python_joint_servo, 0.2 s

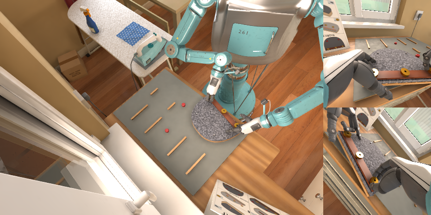R joints 35 31 -67 128 1 -106 84, 379 -124 68, 0 1 -100, 96 -29 0, 19, tips 15 30 124, 23 64 125, 6 64 124. L joints 59 30 -77 76 98 -32 10, 504 13 57, -36 -60 -72, -89 46 5, 71, tips 15 13 123, 15 -104 124, 6 -43 75. Torso joints 302. Base. Camera 967 -115 1043, -42 -24 -88, -29 95 -12
right.servo_j([0.612, 0.542, -1.167, 2.242, 0.018, -1.848, 1.465])
right.gripper.move(0.019)
right.move_thumb(0.015, 0.030, 0.124)
right.move_index(0.023, 0.064, 0.125)
right.move_middle(0.006, 0.064, 0.124)
left.servo_j([1.025, 0.516, -1.336, 1.334, 1.718, -0.562, 0.177])
left.gripper.move(0.071)
left.move_thumb(0.015, 0.013, 0.123)
left.move_index(0.015, -0.104, 0.124)
left.move_middle(0.006, -0.043, 0.075)
torso.move(0.302)
base.move(0.000, 0.000, 0.000)

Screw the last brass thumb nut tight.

right.servo_j([0.599, 0.485, -1.148, 2.206, -0.019, -1.938, 1.531])
right.gripper.move(0.004)
right.move_thumb(0.017, 0.047, 0.119)
right.move_index(0.022, 0.057, 0.123)
right.move_middle(0.006, 0.058, 0.122)
left.servo_j([1.006, 0.501, -1.326, 1.299, 1.748, -0.578, 0.139])
left.gripper.move(0.072)
left.move_index(0.015, -0.106, 0.123)
left.move_middle(0.006, -0.045, 0.080)
